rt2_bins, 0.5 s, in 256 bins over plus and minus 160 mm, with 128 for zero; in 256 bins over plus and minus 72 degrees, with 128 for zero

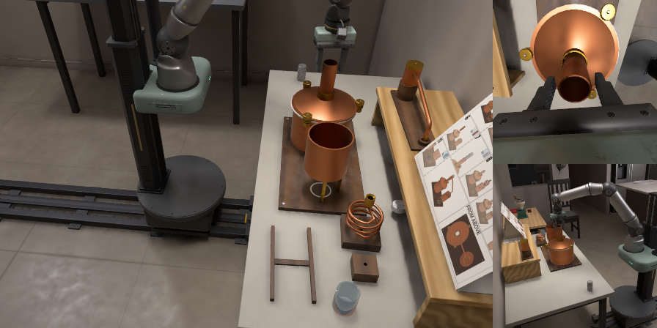R 577 -200 991, 0 -1 -100, -99 -17 0, 58. Base. Camera 431 -1342 1596, -7 74 -67, 99 10 1

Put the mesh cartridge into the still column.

0 125 145 167 128 128 131 119 128 128 128
